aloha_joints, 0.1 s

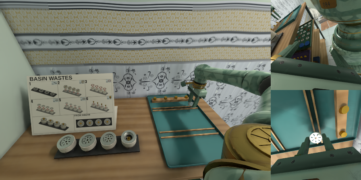R joints 86 98 -90 75 122 -90 -49, 323 -694 55, 0 -1 -100, 79 -61 0, 42. L joints 6 20 -21 118 -137 112 -156, 272 37 -18, -35 -82 -45, -53 57 -63, 110. Torso joints 250. Base. Head -43 33. Camera 169 -61 504, 61 -57 -54, -68 -73 0
[0.103, 0.345, -0.374, 2.066, -2.395, 1.953, -2.717, 1.00, 1.508, 1.713, -1.576, 1.317, 2.136, -1.570, -0.856, 0.38, 0.250, 0.000, 0.000, 0.000, -0.749, 0.575]

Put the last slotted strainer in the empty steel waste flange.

[0.103, 0.345, -0.374, 2.066, -2.395, 1.953, -2.717, 1.00, 1.597, 1.754, -1.590, 1.522, 2.107, -1.651, -0.662, 0.34, 0.250, 0.000, 0.000, 0.000, -0.749, 0.576]
